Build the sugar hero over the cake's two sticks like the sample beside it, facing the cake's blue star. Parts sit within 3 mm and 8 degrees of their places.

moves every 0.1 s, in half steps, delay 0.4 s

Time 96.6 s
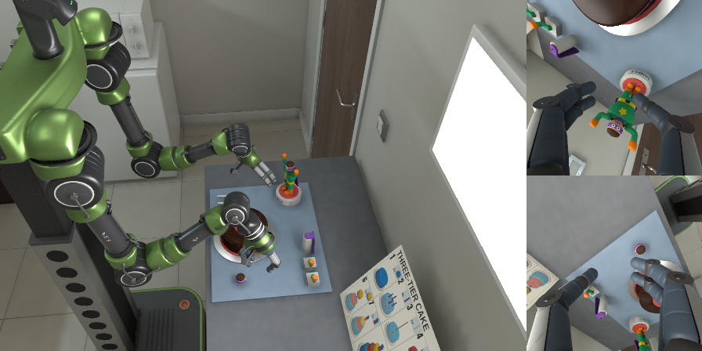C547 R498794432499600502412498548045t500468646i512531646m488531646e407777427 L505799528559580486449550570052t500535646i512467647m488466647e401777533

R510526454 L534502407433436525500
L527504417437436534500
L519508427446434542500
L514510439454432550500
L508514452464432555500
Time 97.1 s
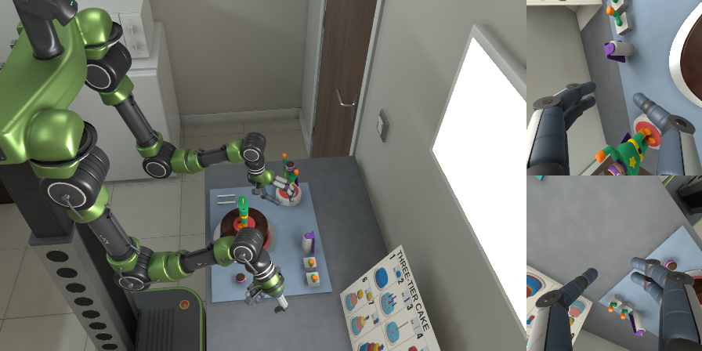C547 R503800409499600501421499561045t500468646i512531646m488531646e409777424 L517799505566572478428569508052t500535646i512467647m488466647e412774530

L504514460472432561500
L499516470484434565500
L501514476491434566500
L525512479494430552500
L557508478495422536500
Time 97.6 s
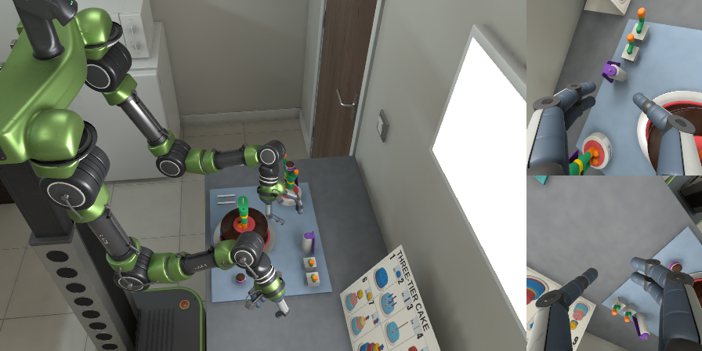C547 R503801408500600501421499561045t500468646i512531646m488531646e409777424 L520803492547586482420533450052t500535646i512467647m488466647e426768527

L589506479497416518500
L607506482498416506500
L594520492500428498500
L568532501500444496500
L534530507500466496500
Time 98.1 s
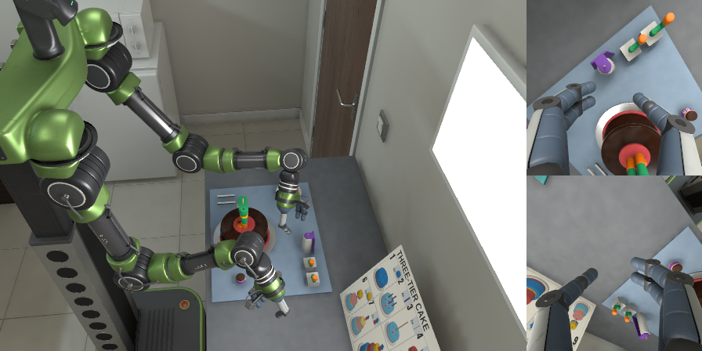C547 R504801408500600501421499561045t500468646i512531646m488531646e409777424 L528806486520598495453505412052t500535646i512467647m488466647e441758523

hold
hold
hold
hold
hold
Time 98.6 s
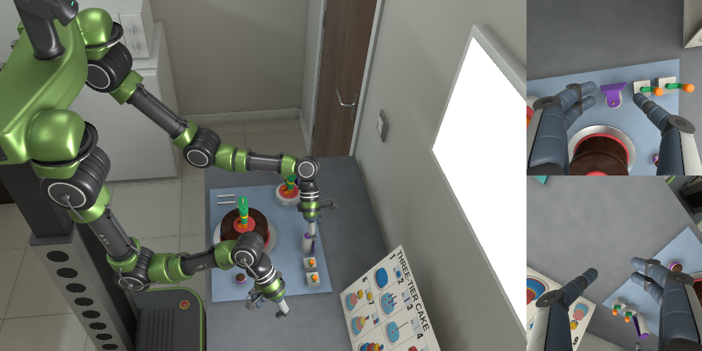C547 R504801408500600501421499561045t500468646i512531646m488531646e409777424 L542811486520598502489505401052t500535646i512467647m488466647e448751521

hold
R498498502
R498498504
hold
R498498504
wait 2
